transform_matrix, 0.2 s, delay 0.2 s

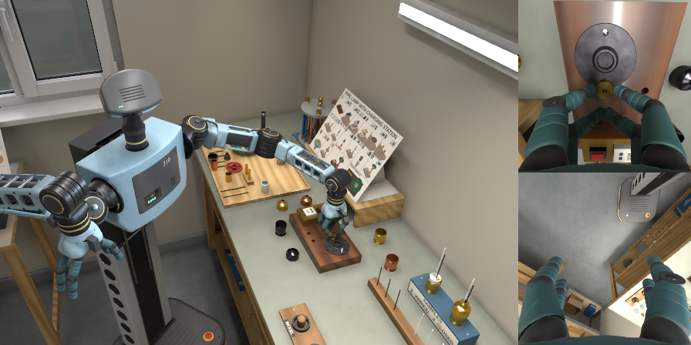R 271 -389 425, 0 0 -100, 0 100 0, 112, tips 19 -66 131, 19 66 131, -19 66 131, -19 -66 131. L 565 363 72, 0 0 -100, -65 -76 0, 18, tips 19 17 131, 19 -17 131, -19 -6 127, -19 6 127. Base. Camera 920 -759 1175, -41 69 -59, 86 51 0
right matrix: -1.000 -0.001 -0.002 0.271 -0.001 1.000 0.001 -0.389 0.002 0.001 -1.000 0.425; gripper: 0.112; thumb: 0.019 -0.066 0.131; index: 0.019 0.066 0.131; middle: -0.019 0.066 0.131; ring: -0.019 -0.066 0.131
left matrix: 0.762 -0.648 -0.001 0.565 -0.648 -0.762 0.001 0.363 -0.001 0.000 -1.000 0.072; gripper: 0.018; thumb: 0.019 0.017 0.131; index: 0.019 -0.017 0.131; middle: -0.019 -0.006 0.127; ring: -0.019 0.006 0.127
base: 0.000 0.000 0.000

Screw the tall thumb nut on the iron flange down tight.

right matrix: -1.000 -0.001 -0.002 0.271 -0.001 1.000 0.000 -0.389 0.002 0.000 -1.000 0.424
left matrix: 0.237 -0.972 -0.003 0.575 -0.972 -0.237 0.001 0.370 -0.002 0.002 -1.000 0.073; gripper: 0.003; thumb: 0.019 0.001 0.124; index: 0.019 0.006 0.121; middle: -0.019 0.004 0.122; ring: -0.019 -0.004 0.122
